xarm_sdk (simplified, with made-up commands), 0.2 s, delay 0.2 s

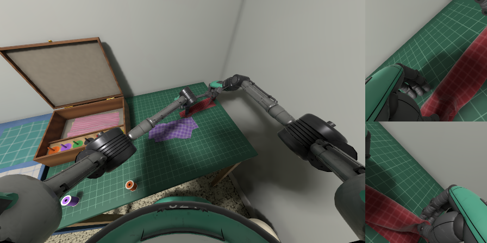R 691 -177 53, 12 7 -99, 83 53 14, 0, tips 16 40 124, 21 55 125, 4 54 125, -12 49 122, -27 51 109. L 609 -15 20, 0 -1 -100, -97 -25 0, 42, tips 15 -18 124, 21 -75 126, 4 -75 125, -12 -76 122, -27 -78 109. Base. Head 0 48. Camera 108 0 550, 61 0 -79, 0 -100 0
right.set_servo_cartesian([690.6, -177.0, 53.0, 171.7, 0.4, 122.6])
right.set_gripper_position(0)
right.move_thumb(15.6, 40.3, 123.8)
right.move_index(20.5, 54.9, 125.4)
right.move_middle(3.9, 54.2, 125.1)
right.move_ring(-12.1, 49.1, 121.7)
right.move_little(-27.2, 50.8, 109.5)
left.set_servo_cartesian([608.6, -14.9, 19.6, -180.0, -0.7, -75.6])
left.set_gripper_position(370)
left.move_thumb(14.6, -18.4, 124.2)
left.move_index(21.1, -75.2, 125.7)
left.move_middle(3.9, -75.2, 125.2)
left.move_ring(-12.1, -76.4, 122.1)
left.move_little(-27.4, -77.8, 109.0)
base.move(0.0, 0.0, 0.0)
head.move(0.0, 48.1)

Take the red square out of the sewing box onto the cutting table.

right.set_servo_cartesian([690.4, -177.0, 53.2, 171.7, 0.4, 122.6])
right.move_thumb(15.8, 45.9, 121.9)
right.move_index(21.0, 50.7, 124.3)
right.move_middle(4.1, 53.2, 124.9)
right.move_little(-27.1, 51.3, 109.5)
left.set_servo_cartesian([604.3, -16.0, 15.2, -180.0, -0.7, -75.7])
left.set_gripper_position(368)
left.move_thumb(14.6, -18.3, 124.4)
left.move_index(21.0, -75.4, 125.7)
left.move_middle(3.9, -74.9, 125.9)
left.move_ring(-12.1, -76.6, 122.1)
left.move_little(-27.3, -77.7, 109.0)
